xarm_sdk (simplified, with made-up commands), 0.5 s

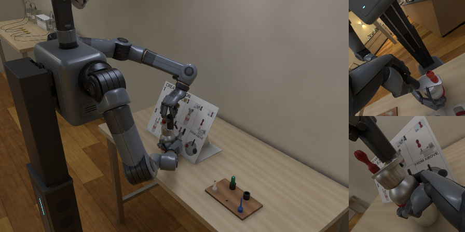R 450 -20 91, 8 95 -29, 100 -9 0, 65, tips 17 7 123, 27 87 124, 6 89 124, -17 91 121. L 444 -62 255, -2 -1 -100, 100 9 -2, 24, tips 17 -27 123, 25 -67 124, 6 -68 124, -13 -41 58. Base. Camera -368 -1128 1010, 54 69 -49, 78 -62 -1
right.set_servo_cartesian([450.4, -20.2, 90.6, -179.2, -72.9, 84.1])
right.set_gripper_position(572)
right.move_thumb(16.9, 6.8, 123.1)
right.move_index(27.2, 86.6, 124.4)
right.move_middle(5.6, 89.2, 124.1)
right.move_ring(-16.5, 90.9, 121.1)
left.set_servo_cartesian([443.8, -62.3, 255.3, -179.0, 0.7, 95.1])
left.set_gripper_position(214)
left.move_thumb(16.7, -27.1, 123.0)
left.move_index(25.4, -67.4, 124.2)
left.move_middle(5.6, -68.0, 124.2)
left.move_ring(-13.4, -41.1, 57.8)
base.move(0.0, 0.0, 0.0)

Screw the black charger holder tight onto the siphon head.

right.set_servo_cartesian([450.1, -19.8, 90.6, -178.6, -72.9, 83.6])
right.set_gripper_position(439)
right.move_thumb(18.6, 23.5, 122.4)
right.move_index(26.2, 77.2, 124.5)
right.move_middle(6.6, 85.2, 123.6)
right.move_ring(-16.6, 87.2, 121.5)
left.set_servo_cartesian([441.8, -62.5, 254.4, -180.1, 0.8, 34.2])
left.set_gripper_position(81)
left.move_thumb(18.2, -41.3, 118.8)
left.move_index(25.4, -61.5, 123.2)
left.move_middle(5.6, -60.7, 121.2)
left.move_ring(-13.3, -41.4, 57.5)
base.move(0.1, 0.0, 0.0)
